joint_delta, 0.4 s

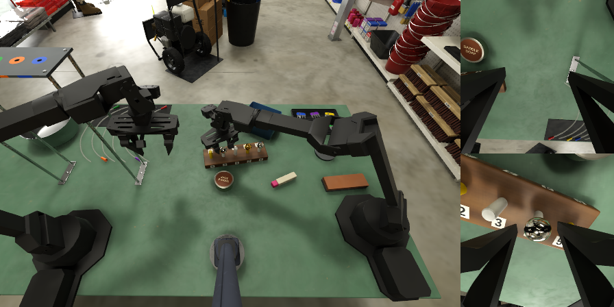R joints 60 40 59 -3 77 30, 347 -3 831, 8 3 -100, -50 86 -1, 42. L joints 60 -2 90 1 95 59, 226 177 998, -4 4 -100, 1 100 3, 66. Camera -88 -4 1418, 57 -3 -82, -6 -100 0

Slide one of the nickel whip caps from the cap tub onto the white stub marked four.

R500500489499516500499
